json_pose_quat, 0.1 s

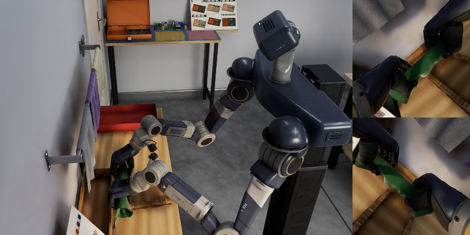R 567 -81 107, 10 14 -98, 96 26 13, 14, tips 18 30 124, 21 64 126, 4 56 127, -13 53 123, -28 54 109. L 567 38 107, 9 -15 -98, -95 27 -13, 14, tips 18 -32 123, 20 -66 126, 3 -58 126, -13 -55 122, -28 -56 110. Base. Camera 492 972 1057, -11 -83 -54, -99 12 1
{"right": {"position": [0.567, -0.081, 0.107], "rotation": [0.004, -0.602, -0.793, -0.087], "gripper": 0.014, "thumb": [0.018, 0.030, 0.124], "index": [0.021, 0.064, 0.126], "middle": [0.004, 0.056, 0.127], "ring": [-0.013, 0.053, 0.123], "little": [-0.028, 0.054, 0.109]}, "left": {"position": [0.567, 0.038, 0.107], "rotation": [0.009, 0.598, -0.797, 0.089], "gripper": 0.014, "thumb": [0.018, -0.032, 0.123], "index": [0.020, -0.066, 0.126], "middle": [0.003, -0.058, 0.126], "ring": [-0.013, -0.055, 0.122], "little": [-0.028, -0.056, 0.110]}, "base": [0.000, 0.000, 0.000]}

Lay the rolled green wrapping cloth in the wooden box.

{"right": {"position": [0.567, -0.081, 0.109], "rotation": [0.005, -0.603, -0.793, -0.089], "gripper": 0.000, "thumb": [0.017, 0.052, 0.117], "index": [0.020, 0.049, 0.121], "middle": [0.005, 0.045, 0.122], "ring": [-0.013, 0.050, 0.122], "little": [-0.028, 0.053, 0.109]}, "left": {"position": [0.568, 0.039, 0.109], "rotation": [0.008, 0.599, -0.796, 0.091], "gripper": 0.000, "thumb": [0.018, -0.059, 0.112], "index": [0.020, -0.046, 0.119], "middle": [0.004, -0.046, 0.121], "ring": [-0.012, -0.053, 0.121], "little": [-0.027, -0.055, 0.109]}}
